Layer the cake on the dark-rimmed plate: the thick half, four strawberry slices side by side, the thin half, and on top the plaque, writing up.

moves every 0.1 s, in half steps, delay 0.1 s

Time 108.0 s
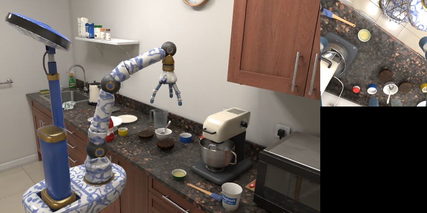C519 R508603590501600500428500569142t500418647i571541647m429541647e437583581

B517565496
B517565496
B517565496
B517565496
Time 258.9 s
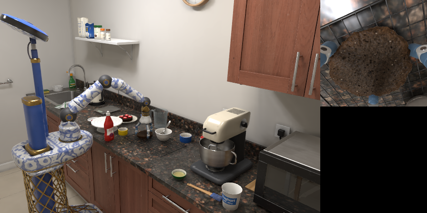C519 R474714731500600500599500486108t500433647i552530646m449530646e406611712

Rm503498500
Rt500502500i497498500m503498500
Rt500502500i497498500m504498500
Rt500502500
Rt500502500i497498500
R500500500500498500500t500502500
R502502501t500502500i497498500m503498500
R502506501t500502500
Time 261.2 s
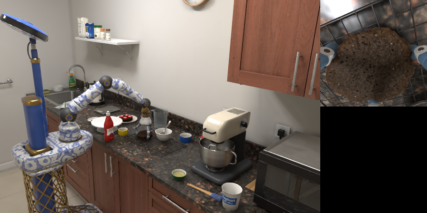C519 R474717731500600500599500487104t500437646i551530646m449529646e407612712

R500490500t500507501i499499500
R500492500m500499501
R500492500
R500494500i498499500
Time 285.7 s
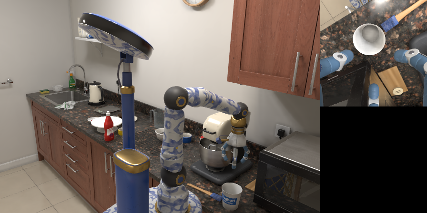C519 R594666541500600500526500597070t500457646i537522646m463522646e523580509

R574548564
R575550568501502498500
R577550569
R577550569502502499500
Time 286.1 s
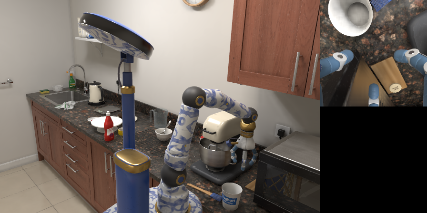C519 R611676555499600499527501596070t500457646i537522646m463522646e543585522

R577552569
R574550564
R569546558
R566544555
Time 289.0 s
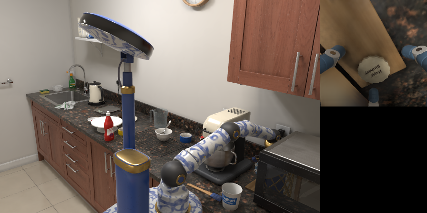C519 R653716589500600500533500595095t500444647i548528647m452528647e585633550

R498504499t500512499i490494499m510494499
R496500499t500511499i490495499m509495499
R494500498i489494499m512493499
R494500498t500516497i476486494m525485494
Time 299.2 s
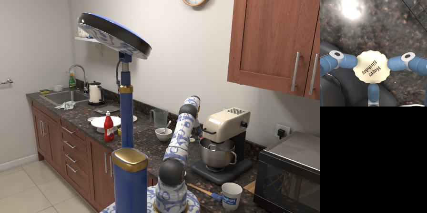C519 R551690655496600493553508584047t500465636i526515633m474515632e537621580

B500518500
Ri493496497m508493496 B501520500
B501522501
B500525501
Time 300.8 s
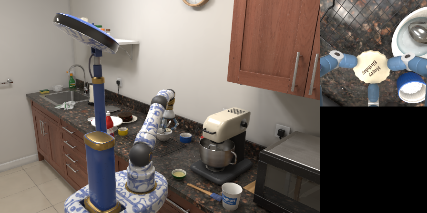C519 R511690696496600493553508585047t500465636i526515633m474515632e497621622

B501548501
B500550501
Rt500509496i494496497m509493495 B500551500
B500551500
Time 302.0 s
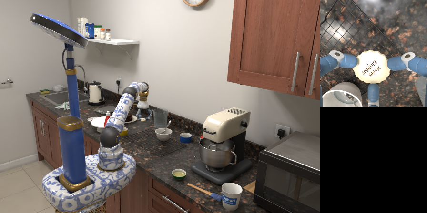C519 R463690746496600493552508585047t500465636i526515633m474515632e450621671

B500554501
B500554501
B501553500
B501552500
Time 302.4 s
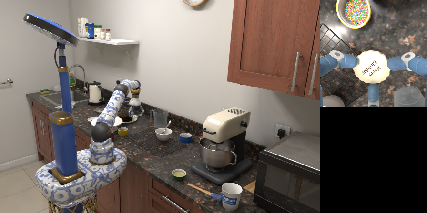C519 R446690763496600493552508585047t500465636i526515633m474515632e433621688

B501552501
B500551501
B500550500
B501549500
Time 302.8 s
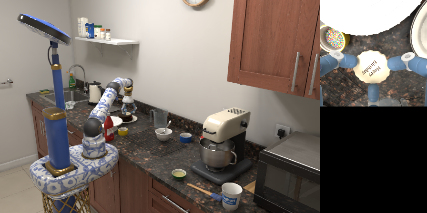C519 R430690779496600493552508585047t500465636i526515633m474515632e418621704

B501548501
B501546501
B500545500
B500543500
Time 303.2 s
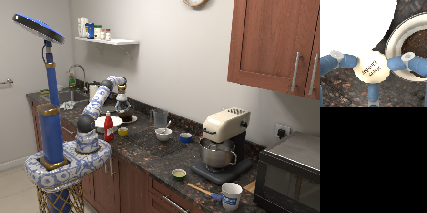C519 R416690794496600493552508585047t500465636i526515633m474515632e403621719

B500542501
B501540501
B501538500
B500536500
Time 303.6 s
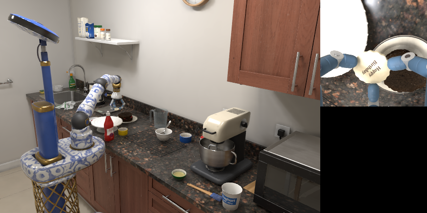C519 R403690807496600493552508585047t500465636i526515633m474515632e391621732

B500535500
B500533501
B501531501
B501528500
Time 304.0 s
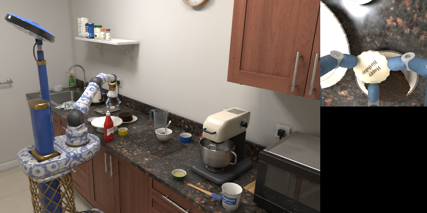C519 R393690817496600493552508585047t500465636i526515633m474515632e380621742

Ri495496498m509492495 B500526500
B500523500
B500521500
B500519500
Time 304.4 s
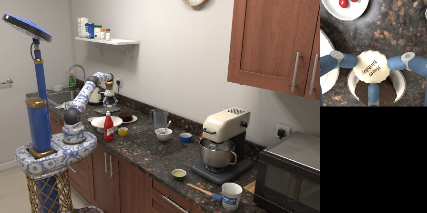C519 R386690825496600493552508585047t500465636i527515634m474515632e373621750

B500517500
B500514501
B500511501
B500509500
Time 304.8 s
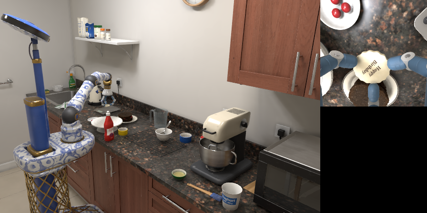C519 R381690829496600493552508585047t500465636i527515634m474515632e369621754

B500506499
B500504500
hold
hold
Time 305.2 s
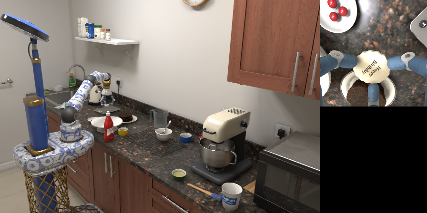C519 R380690831496600493552508585047t500465636i527515634m474515632e367621755

hold
R511502497
R524504494
R548508492
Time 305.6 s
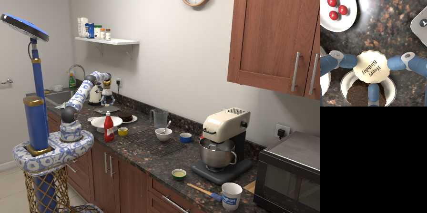C519 R382690830496600493552508585047t500465636i527515634m474515632e368621755

R565512489
R581516485i495497498m508491495
R585516484
R587516484
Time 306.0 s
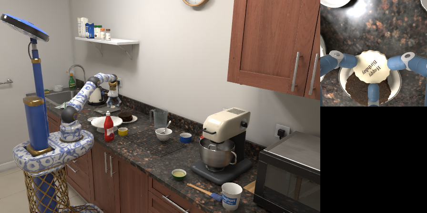C519 R399693827496600493552508585047t500465636i527515634m474515632e376624755

R587518484500500500500
R585518484
R576518486
R555520490
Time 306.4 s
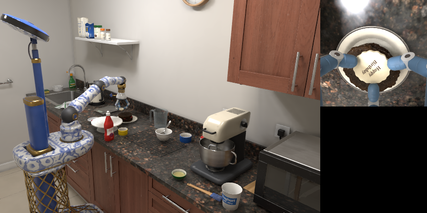C519 R417697824495600493551509585047t500465636i527515634m474515632e385633755

R533524494
R518526496
R507526498
R502524501
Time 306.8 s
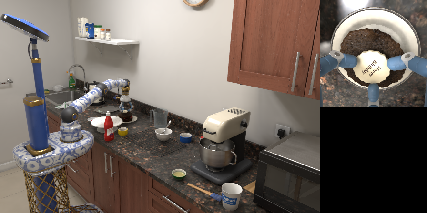C519 R422703823496600492551509585047t500465636i527515634m474515632e387637755

R500520500t500506497i496498498m506494496
Rt500502499i499499499m502498499
R500500500t500499501i501500500m499500500
R500494500i501501500m499501500
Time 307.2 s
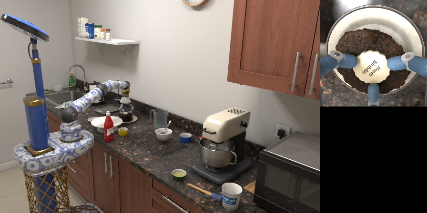C519 R422706823496600493551508585047t500465636i527515634m474515632e388638755

R500494500t500497503i502501500m498501501
R500492500t500496504i507504506m494504507
R500492500t500495506i508505509m492505510
R500494500t500497504
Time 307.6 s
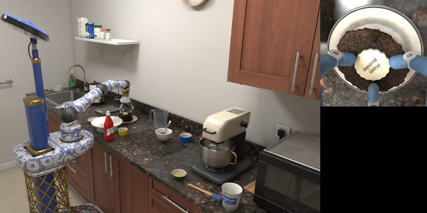C519 R422704823496600493551509585060t500461641i533518639m468518639e387637755

Rt500498502
R500498500t500501500
Rt500500499
R498498499t500501499i499500500
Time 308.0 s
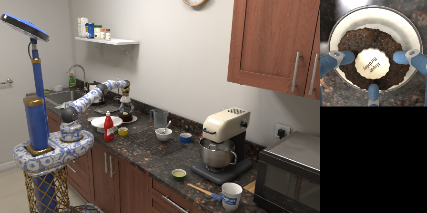C519 R422704823496600493551508585065t500460643i536520642m465520642e387637755

R500490500t500501499
R501478498t500498502i501501502m498501502
R496464491t500492504i506503504m493504504
R490454483502500499500t500487504i511506504m489506504
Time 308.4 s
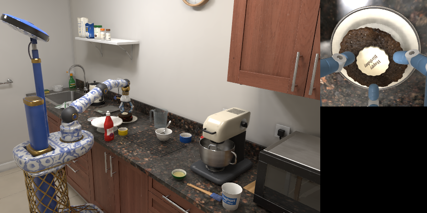C519 R421699823496600493551508585070t500457644i537522644m463522644e387635755

R481444470505500497500t500484502i514508502m486508502
R475438456507500496500t500483501i515509501m485509501
R474438451507500496500t500482500i516509500m484509500
R477444456505500497500t500483500i516509500m484509500
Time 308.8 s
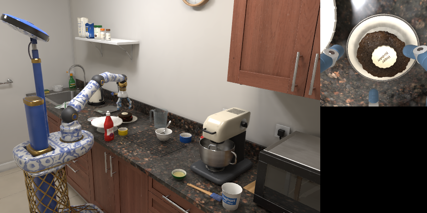C519 R417687815499600498552502586111t500436647i555532647m445532647e382613743

R483462471502500499500t500481499i516509499m484509499
R491476481502500499500t500490500
R496488491t500494501
Rt500497500i502501500m498501500
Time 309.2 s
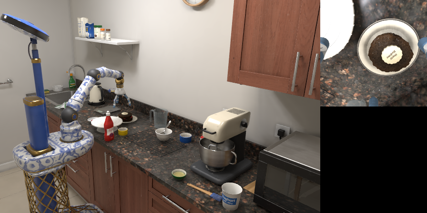C519 R415681810500600500552499586142t500420647i570541646m430541646e379605737

Rt500498500
hold
hold
hold
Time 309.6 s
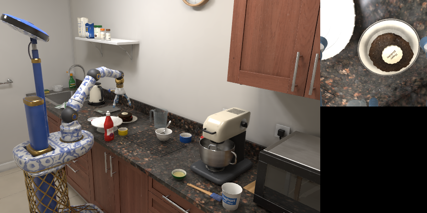C519 R415681810500600500552500586142t500417647i571541646m429541646e379606737

hold
hold
hold
hold
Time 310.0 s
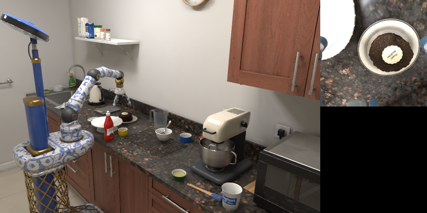C519 R415681810500600500552500586142t500417647i571541646m429541646e379606737

hold
hold
hold
hold
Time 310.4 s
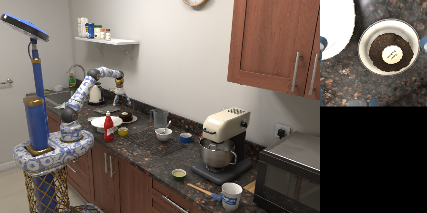C519 R415681810500600500552500586142t500417647i571541646m429541646e379606737

done
